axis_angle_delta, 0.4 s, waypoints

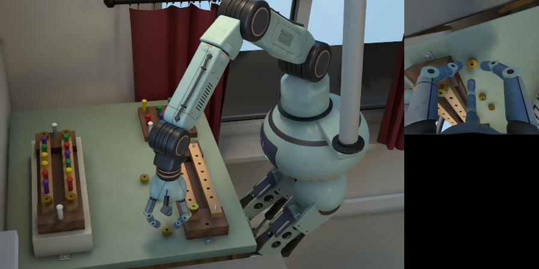R 430 353 53, 0 0 -100, 71 -71 0, 40, tips 0 -28 147, 24 14 147, -24 14 147. Base. Camera 659 1476 1155, -21 -78 -59, -97 22 5

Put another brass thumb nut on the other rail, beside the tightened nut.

position: 0.2 0.0 -2.2; rotation: 0.15 -0.67 -0.72 0.8; gripper: 4.0; index: 0.0 0.0 0.0; middle: 0.0 0.0 0.0
base: 0.0 0.0 0.0
